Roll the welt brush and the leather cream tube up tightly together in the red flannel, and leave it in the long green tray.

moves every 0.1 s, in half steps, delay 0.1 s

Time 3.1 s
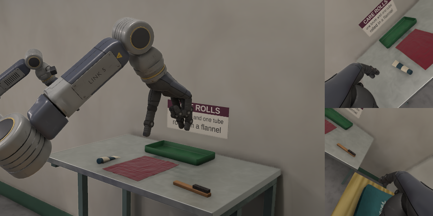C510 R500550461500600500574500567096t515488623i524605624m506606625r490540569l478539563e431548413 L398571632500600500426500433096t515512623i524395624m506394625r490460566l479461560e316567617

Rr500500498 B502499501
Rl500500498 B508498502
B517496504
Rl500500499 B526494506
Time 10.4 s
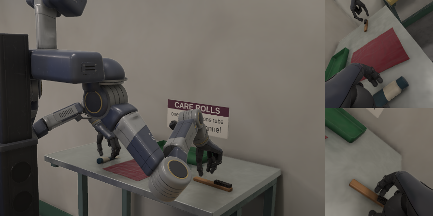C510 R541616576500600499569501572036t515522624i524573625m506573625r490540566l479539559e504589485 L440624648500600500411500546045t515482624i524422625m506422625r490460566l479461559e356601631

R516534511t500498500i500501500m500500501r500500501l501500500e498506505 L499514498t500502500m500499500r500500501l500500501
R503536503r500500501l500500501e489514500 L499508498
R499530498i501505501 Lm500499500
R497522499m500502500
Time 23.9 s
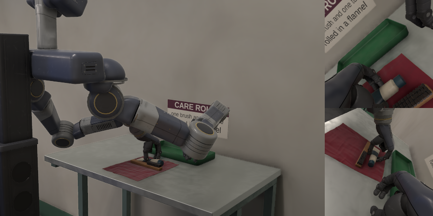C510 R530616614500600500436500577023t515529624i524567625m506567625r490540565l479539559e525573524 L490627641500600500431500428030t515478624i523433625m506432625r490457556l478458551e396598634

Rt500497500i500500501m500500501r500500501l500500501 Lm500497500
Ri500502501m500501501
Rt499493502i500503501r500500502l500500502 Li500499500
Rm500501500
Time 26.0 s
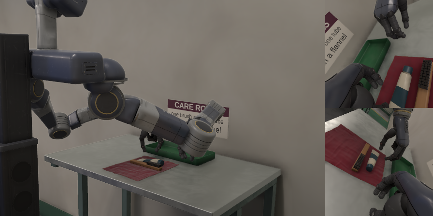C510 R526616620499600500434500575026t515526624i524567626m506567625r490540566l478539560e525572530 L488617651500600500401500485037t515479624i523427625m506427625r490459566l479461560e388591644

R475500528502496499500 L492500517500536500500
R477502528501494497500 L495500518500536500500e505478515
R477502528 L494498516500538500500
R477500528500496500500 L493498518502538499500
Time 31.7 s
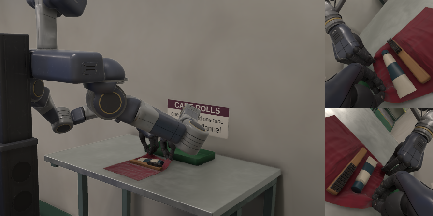C510 R509622639511599513426499567000t517543624i523555625m507548625r490541557l479540552e521575541 L486622658511599513421501562000t516456622i523444625m506446623r489457556l478458551e390586648

Rr500502499l500501499
hold
Rr500502499
hold
L498498496502500499500
hold
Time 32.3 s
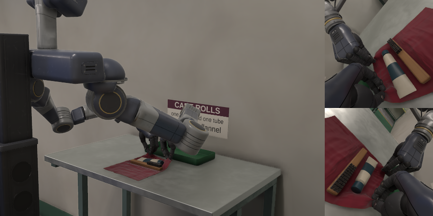C510 R509622639511599513426499567000t517543624i523555625m507548625r490543556l478542551e521575541 L486622658511599513421501562000t516456622i523444625m506446623r489457556l478458551e390586648

hold
hold
R495496493505500496500 L493496494505500496500
R489490485511500491500 L488490488509500491500
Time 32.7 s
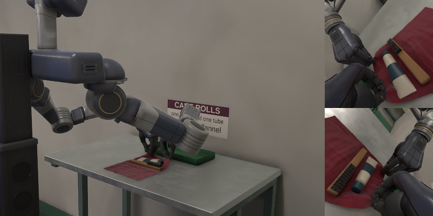C510 R509622639511599513426499567000t517543624i523555625m507548625r490543556l478542551e521575541 L486622658511598513421501562000t516456622i523444625m506446623r489457556l478458551e390586647

R481484476517500484500 L481482478516500486500t501493497
R474480470522500480500 L473478468522500481500
R470480467527500477500m499493497 L471480465527500477500
R472484466529500476500e493524435 L472486466529500476500e443540466
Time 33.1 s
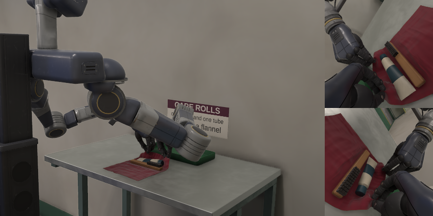C510 R506619635522594525426499567000t517542624i523555625m507548625r490543556l478542551e522578531 L483619654521594525421501562000t516456622i523444625m506446623r489457556l478458551e381592645

R473490468529498476500e487528436 L473490468529500476500
R473496468529498476500m498493496e475536439 L476496469529502476500
R474500470527500477500 L476500469529502476500
R476502469527500477500t500514495 L473502468527500477500
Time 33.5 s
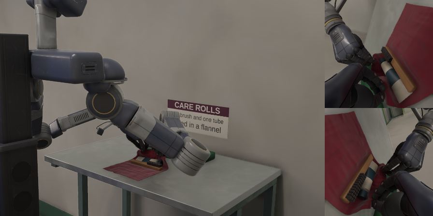C510 R500616629538581545425498566000t517543624i523555625m507547625r490543556l478542551e518585516 L478616648538581545422502562000t516456622i523444625m506446623r489457556l478458551e369602634

R476506469527500477500i499493497 L471508469526500480500
R476508469525500478500 L474510470526500480500
R476510471522500481500 L479506472524500481500e461524412
R478510475519500483500 L481506476520500485500e448498462
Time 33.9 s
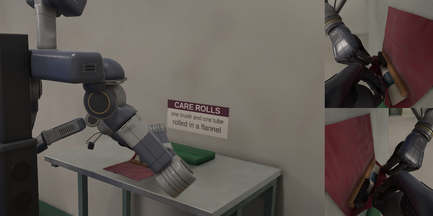C510 R495616623550562560425497566000t517545624i524556626m505542622r490543556l478542551e506596502 L472617642551562560422503563000t516456622i523444625m506446623r489457556l478458551e360613611

R480510478514500487500 L479512477513500490500e444486487
R480510478509500491500 L479512477509500491500
R482510479507500495500 L481510478507500495500
R485508480505500496500 L483510481505500496500
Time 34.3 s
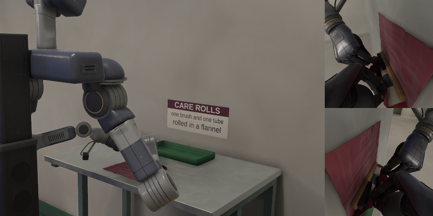C510 R491618618556549567425497566000t517545624i524556626m505542622r490543556l478542551e494601492 L469618637556549567423503563000t516456622i523444625m506446623r489457556l478458551e348611605

R489506485503500497500 L486508484e474486509
R491502491 L491504489502500499500e483490512
hold
R497500499500500500500
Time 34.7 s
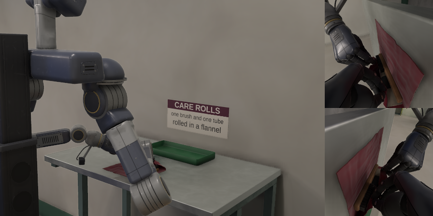C510 R489619615557546568424497565000t517545624i524556626m505542622r490543556l478542551e490602488 L466620634557546568423503563000t516456622i523444625m506446623r489457556l478458551e343608606

R499500498
hold
Rt500511495m500499499
Rt499504497i499496498m501505501r500499502l500499501 Lt500499499i500502499m500499500r500501502l501501501
R501500497t498491500i499504500m501512502r500498506l501498505 L496500502t499509501i500494500m500492501r500501504l501501503e494494511
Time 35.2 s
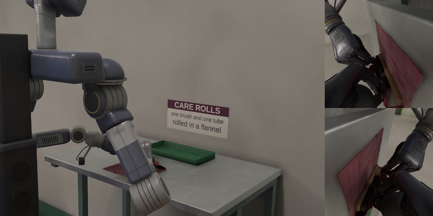C510 R488619615557546568424497565000t517545623i524556626m505542622r490543556l478542551e490602488 L466620634557546568422503563000t516456622i523444625m506446623r489457556l478458551e343608606

R503500497t498482501i500510500m501524504r500496507l501497506 L495500502t499516502i500489501m500487502r501503507l501502507e491490519
R502498495t498480502i500511500m501521503r500498508l501499507 L495500502t499517503i500489501m500488502r500502508e492490517
R501498493i500508500m500515502 L493496499t500511502
R500496491497500503500t500495500i500503500 L490496498496500502500r500499503l500501502
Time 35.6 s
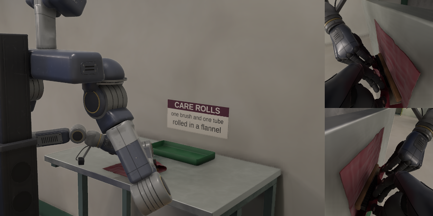C510 R489619615557546568424497565017t515531624i524564625m507562625r490540563l479539557e491601488 L465620634557546568422503563019t515469624i523435625m506435625r490460563l479460557e341607609

R495494485491500509500t500499500l500500501 L486494493490500507500t500501500r500499501l500500501
R491492480485500511500m500501500 L484492488486500513500r500500501
R488490477480500515500 L480490485481500517500l501500501
R485490476476500519500 L479490481476500519500
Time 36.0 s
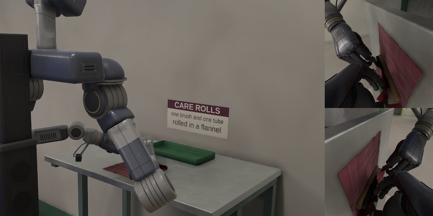C510 R488619611554553565425497566026t515526624i524567625m506567625r490540566l479539559e494598487 L462619633554553565422503563026t515473625i524432625m506432626r490460566l478461559e340605611

R483492477475500522500 L480492480474500520500e523508512
R484494479473500523500 L480494480473500523500e533514510
R485494480473500523500 L482494479473500523500
R483494481473500523500e526490530 L483496481473500523500
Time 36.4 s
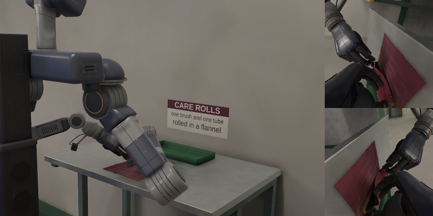C510 R485618606544573553425498566026t515526624i524567625m506567625r490540566l479539559e502595491 L458618629544573552422503562026t515473624i524432625m506432626r490460566l479461560e345607614

R484496479473500523500 L483498481471500524500
R485498480473500523500 L483498481473500523500
R485498480473500523500 L483496481473500523500
R485496480473500523500 L484498483473500523500
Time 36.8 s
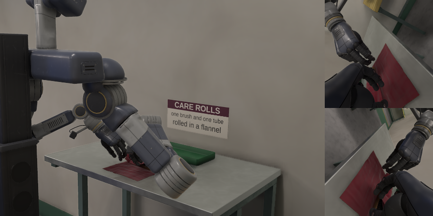C510 R481618601529589536425498566026t515526624i524567625m506567625r490540566l479539559e508592497 L454618624530589535422502562026t515473624i524432625m506432626r490460566l479461560e352607619

R485496480472500521500 L484498483473500523500
R484498483472500521500 L483498481473500523500
R486498482473500523500 L484498483475500522500
R486498482477500521500 L485498485477500521500
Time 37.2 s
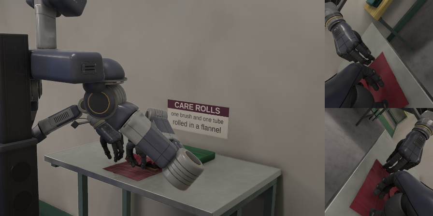C510 R477618596513598515425499567026t515526624i524567625m506567625r490540566l479539559e513589503 L449618619513598515421501562026t515473624i524432625m506432626r490460566l479461560e358604627

R490498487482500514500 L488498488480500515500
R494500492487500510500 L492498492489500509500
R496500495 L496500495495500504500
hold
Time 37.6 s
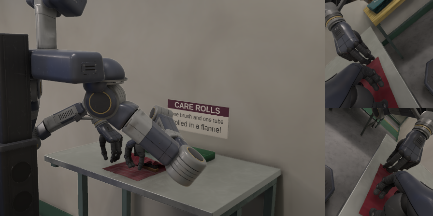C510 R474617593500600501425500567026t515526624i524567625m506567625r490540566l479539559e515587506 L447618616501600501421500562026t515473624i524432625m506432626r490460566l479461560e360603631

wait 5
L499500498
hold
hold
R497508499 L498508501
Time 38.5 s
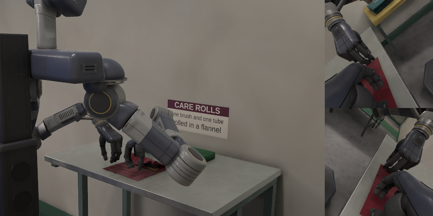C510 R474618593500600500425500567026t515526624i524567625m506567625r490540566l479539559e515587506 L447618616500600500421500562026t515473624i524432625m506432626r490460566l479461560e361603631

R496518500500502500500 L496518502
R496528500 L496530502500502500500
R496536500 L496536502
R497534499 L498532501
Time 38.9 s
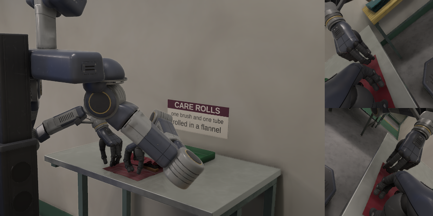C510 R474623593500600500426500567026t515526624i524567625m506567625r490540566l479539559e513589505 L446623617500600500422500562026t515473624i524432625m506432626r490460566l479461560e359604628

R498526501500502500500 L498526501
R498518501 L497518499
R499510498 L497510499
R499504498
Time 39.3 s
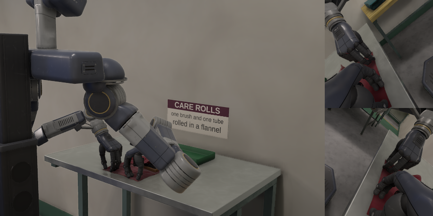C510 R473628593500600500427500568026t515526624i524567625m506567625r490540566l479539559e511592504 L446628617501600500422501562026t515473624i523432625m506432625r490460566l479461560e358606625

L500506500
hold
hold
Rt500504500i500496500m500496500 Lt501496500i500503500m500504500
R498504501t500505500m500495500 L500506500t500495500i500504500m500505500
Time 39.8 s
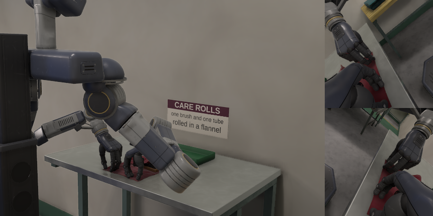C510 R473628593500600500427500568026t515526624i524567625m506567625r490540566l479539559e511592504 L446628617501600500422500562026t515474624i523433625m506433625r490460566l479461560e358606625

R496504502i500495500m500495500 L501506497m500505500
R496504502t500504500i500494500m500495500 L503506497t500495500i500505500m500506500
R496504502t500504500m500495500 L503506497t500495500i500505500m500505500
R496504502i500494500m500495500 L503506497t501494500i500505500m500505500
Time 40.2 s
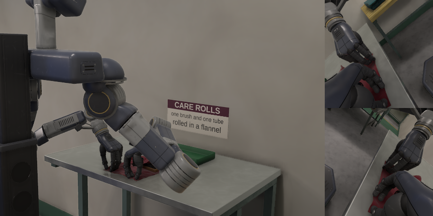C510 R473628594500600500427500568016t515531624i524563626m506561625r490540566l479539559e511592505 L447628616500600500422500562018t514471625i524437625m506439626r490460566l479461560e359606625

R496504502t500504500i500494500m500495500 L503508497t501494500i500506500m500506500
R496504502t500504500i500494500m500495500 L503508497t501493500i500506500m500506500
R496504502t500504500i500493499m500495500 L503508497t500493499i500506499m500506499
R496504502t500504500i499493499m500494500 L503508497t500492499i500507499m500506499
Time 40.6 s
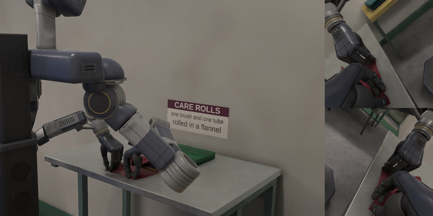C510 R472628595499600501427499568005t515536624i524557626m506555626r490540566l479539559e511592506 L448627616501600500422500562008t515466625i524442626m506445626r490460566l479461560e359606625

R496504502t500504500i499493499m500494499 L503508497t500492499i500507499m500506499
Rt500504500i499494499m500494499 Lm500505500
R498504501t501505500i500494499 L501506497t501494500i499506500m500505500
Rt501504499i499497499m499497499 L501508497i499506499m500501499
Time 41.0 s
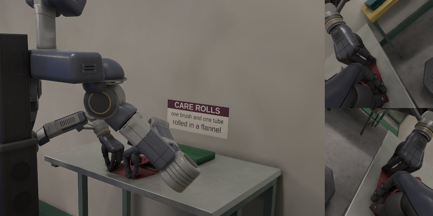C510 R471628595499600500427499568000t514537625i524551626m507551626r490540566l479539559e511592507 L448628615501600500422500562000t514462625i524448625m506449626r490460566l479461560e360606625

Rt501511496i499495498m499494497r500500499l500500499 Lt501497499i500505499
Rt502517494i498493497m499491495r500500497l501500497 L499508498499500503500t501490497i499503499m499505498r500500499
R501500502496500502500t502518493i498492497m499490495 L502504499495500504500t502485495i498504498m499509497r500500497l500500498
R503494503493500505500t502518494r500500497 L503496503492500506500t502480493i497506497m499511495
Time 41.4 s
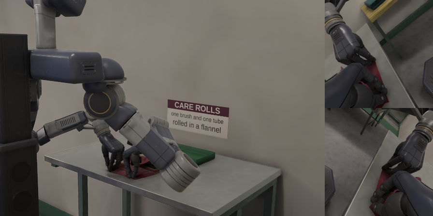C510 R471628595500600500427500568000t515538625i524548625m507550626r490540564l479539558e511592507 L449627615499600500422500562000t514462626i524451625m506449626r490460566l479461560e360606626

R508484508489500509500r500500497l501500498 L506486508489500509500r500500497l501500497
R509474509484500514500l500500498 L509476509484500514500r500500497l501499497
R504474509486500513500r500500497l500500498 L508476508485500511500r500500497
R503480507491500509500i498496498r500500497l500500498 L505482507490500507500m498510495r500500497l500500498
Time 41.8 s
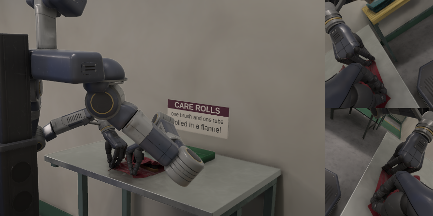C510 R472624597492599490427500568000t515540625i523546624m507550626r490540561l479539555e514590512 L450624616491599490422499562000t514461626i523450625m507450626r490460562l479460556e365603632

R501490502495500504500l500501498 L501488502495500504500r500500497l500500498
Rr500501498l500501498 Ll500500498
Lr500499497l500499498
Rr500501499l500501499 Ll500499498
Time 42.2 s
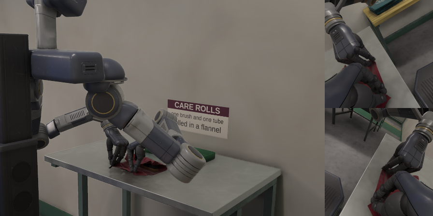C510 R473622597489598487427501568000t515540625i523546624m507550626r490540558l479540552e516589515 L450622617488598487422499562000t514461625i523450625m507450626r490460559l479460553e368601635

R500498500500500500500r499501499l500501499 L500500500
R504492505497500503500 L504492505496500502500r500499499l500499498
R509482509493500505500r500501499l500501499 L509482509493500505500
R514470518491500509500r500501499 L514470518491500509500r500499499
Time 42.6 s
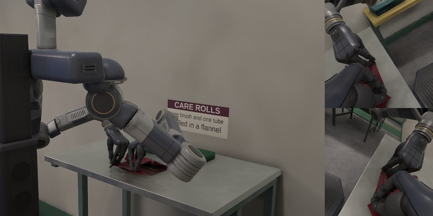C510 R474621598487598485427500568000t515540625i523546624m507550626r490541557l478541552e516588516 L451621618487598485422500562000t514461625i523450625m507450626r490459557l478459551e368600636

R520460526486500513500e523466547 L521462528488500512500r499499499
R528460534482500514500r500502499 L529462535484500514500
R535466539482500514500 L535466539480500515500r500498499
R537474545482500514500 L536474543480500515500
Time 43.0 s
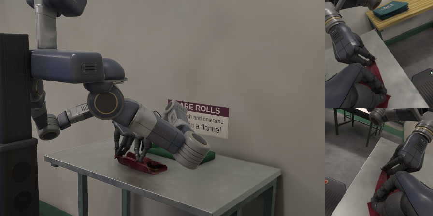C510 R479612605478594474427501568000t515540625i523546624m507550626r490543556l478542551e520582526 L457613624478594474422499563000t514461625i523450625m507450626r490458556l478458551e377593644

R540484546484500514500 L540484546484500514500
R541494548486500513500 L541494548486500513500e560452522
R538502547488500512500 L538502547489500509500
R534508542492500508500 L534508542492500508500
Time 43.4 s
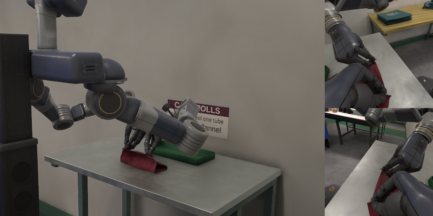C510 R488609615468587463426501568000t515540625i523546624m507550626r490543556l478542551e521576540 L466610634468587463422499563000t514461625i523450625m507450627r490457556l478458551e390583650

R530512533495500502500 L528512534493500505500
R524512524e492478541 L522512525
R517512519500500500500 L515512520
R510510513 L510510513
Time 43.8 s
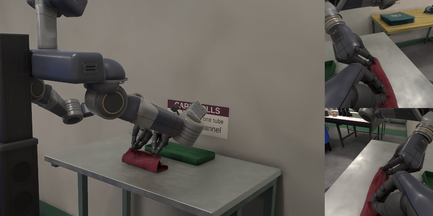C510 R494612622465585460426502567000t515540625i523546624m507550626r490543556l478542551e518571551 L472612641465584459422499563000t514461625i523450625m507450627r490457556l478458551e401576650

R506506508 L506506508
L502502504
R499500498
hold
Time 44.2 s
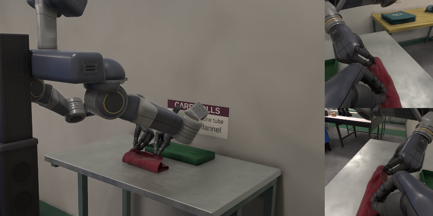C510 R495613624465585460426502567000t515540625i523546624m507550626r490543556l478542551e517570554 L473614643466585459422499563000t514461625i523450625m507450627r490457556l478458551e404575649

hold
R499500498t501515495i499496499m499491496 L497500499t502482493i499506498m498509495
R501500497t500502499i502508503m500504500r499499502l500499501 L498500501t501495498i501494501m500496499r499501502l500501501
R503500497t499476502i503530505m501528502r500497506l501499503 L497500503t501522501i502477503m501472501r500502506l501501503
R505498498t500462501i503546502m500540500r500498507l501498507 L495498504t501538500i501459501m501461500r500501506l501502507
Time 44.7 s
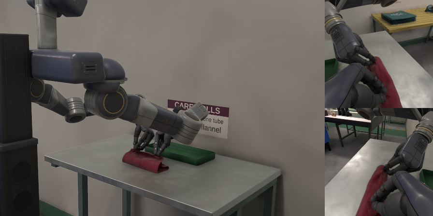C510 R496614624465585460426502567000t516540624i524550626m507552626r490543557l478541551e517570554 L473614644466585459422499563000t515460625i524448626m506447626r490457557l478459551e404575649

R505496498501502497500t499459500i499540499m499540499r500499505l501499505 L495496504503498501500t500541500m500461499r500502508l501501505
R507494497502504495500t500474498i498524497m499524497r500500502 L496494506506496499500t500527498i498477498m499476498l500501503
R510486498505508491500i498514497r500500502l500500502 L495486509509492496500t500512498i498488498m499488498l500500502
R509480500508510488500i499510497m500507498r500500502 L498480510513488494500i499493499m500492499
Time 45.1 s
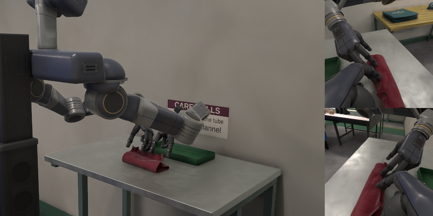C510 R498613624467586462428503569078t515499625i524589628m506594626r490541563l479540557e518570553 L473613646467586461421497561078t515501625i524409626m506407626r490460565l479461557e403575650

R505480498507516486500i500510497m500505499r500500502l500500502 L497480508515484495500m500495499r500500501l500500502
R503484497507522486500i500508497m500501500r500500502 L496484502515480495500m500499500
R498492496506526489500i501507497m500499500l500499501 L496492495511476495500m500502500
R493498494505528491500i501505498m500498500r500499501e512508458 L496498491509472496500l501500501e457520502
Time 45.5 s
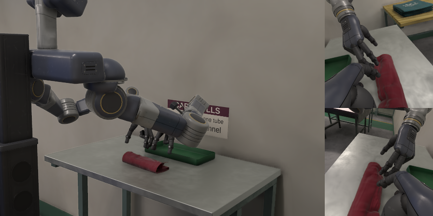C510 R500609624471591471439506579086t515496625i523595627m506599625r490541565l478540559e521570545 L473609647475591467413494549086t515503624i524403626m506401625r490460566l478461559e395576652

R490500493506528493500i501505498 L496500491507470497500e458520499
R489498494505528496500i500504498 L495500489507472495500e463522495
R489500494505528496500i500504498 L496500486507472495500
R489500494506528493500i500504498 L497500488505472496500
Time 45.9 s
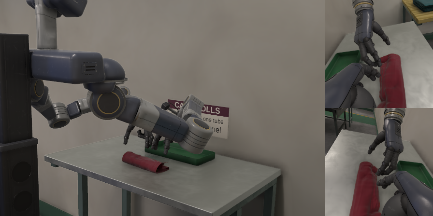C510 R498609623470593481458505590085t515496625i524596627m506597625r490540566l478539559e524572535 L472610645486594468404495528085t515503624i524403626m506403625r490460566l479461559e385581651

R489500496506530493500i500504498 L497500488505472496500
R489500496505530496500i500504498 L497500488507472497500
R489500494504528494500i501505498 L495500489507470497500
R487502495504528494500i501505498 L495500489507470495500
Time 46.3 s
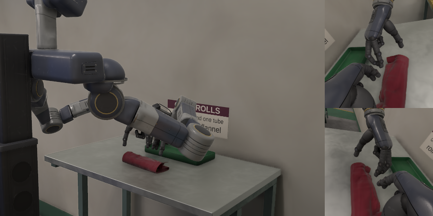C510 R496610623471595491480503598085t515496625i523596627m506597625r490540566l478539559e523576527 L472610643495595471400497506085t515503624i524403626m506403625r490460566l479461559e378587649

R487502495504528494500e498506477 L496502486507472495500
R489500494504528494500i500504498e499502478 L496502486505472498500
R489500494506528493500i500504498e499504483 L497500488505472498500
R489500494507530495500i500504498e496508486 L497500488507472497500
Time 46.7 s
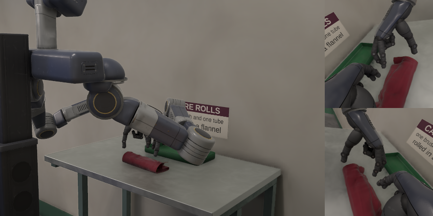C510 R493610622475597500502500600085t515496625i524596627m506597625r490540566l478539559e523577522 L472611641504597475401500483085t515503624i524403626m506403625r490460566l479461559e373592645

R487500495505530496500i500504498 L497500488507472497500
R487500495504528494500i501504498 L496500486507472495500
R488502497504526494500i501504498 L497500488507472495500e495514485
R489500496505524496500i501504498 L497500488505476498500
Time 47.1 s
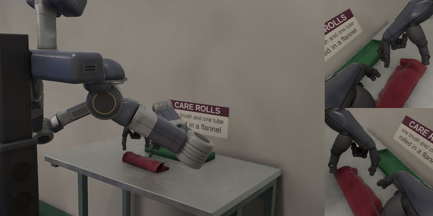C510 R491610622480598509524496597085t515496625i524596627m506597625r490540566l478539559e522579519 L472611639513598482408505462085t515503624i524403626m506403625r490460566l479461559e371596640

R492500497503520497500i500504498 L498500490504482498500
R495498498503514497500i500504498 L499500494504488498500
Ri500504498 L499500498502494499500
Ri500505498
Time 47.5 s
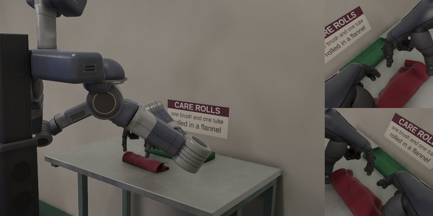C510 R490611622484598514536492593085t515496625i524596627m506597625r490540566l478539559e520583520 L472611638516598487413507451085t515503624i524403626m506403625r490460566l479461559e371599638

Ri500505498
hold
R499500498t500497500i501507498m500503500
R499508498 L499506498
R502518499 L502516499
R504530500500502500500i500503499 L504530498
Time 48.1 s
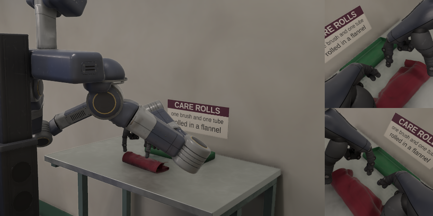C510 R490611622484598514536492593090t515494625i524599626m506599625r490540566l478539559e519583520 L472612637516598486413507451085t515503624i524403626m506403625r490460566l479461559e371599638

R504540498 L504540500500502500500
R502544499e491514489 L502544499
R499542498i500502499 L499542498
R499536498 L498536501
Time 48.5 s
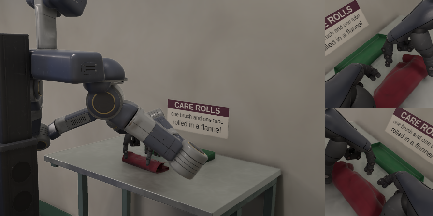C510 R491620622484598514537493593092t515493625i524600626m507600625r490540566l478539559e517587518 L473620637516598486413507452085t515503624i524403626m506403625r490460566l479461559e369602634

R497528499 L499528498
R499518498i500504498 L499518498
R499512498 L497510499e496500500
L497504499
